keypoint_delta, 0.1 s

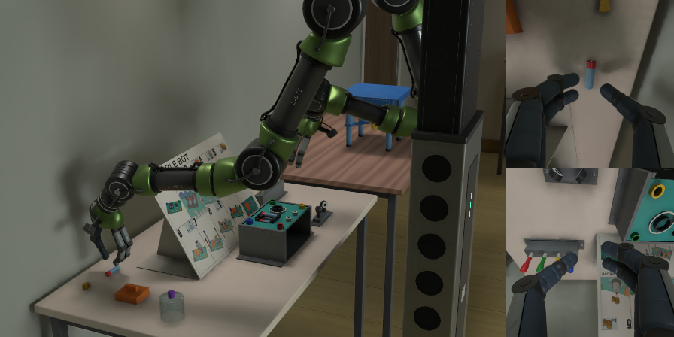R 115 625 1910, -28 95 9, -30 0 -95, 30, tips 0 -24 146, 12 23 146, -12 23 146. L -376 769 1597, 1 100 8, -87 -3 49, 26, tips 0 22 146, 12 -21 146, -12 -21 146. Base. Camera 1579, -1 32 95, 100 2 0

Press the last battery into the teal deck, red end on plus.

R500500500499500495501500504i500500500m500500500 L499501499495500503503500499t500500500i500500500m500500500 B500500500
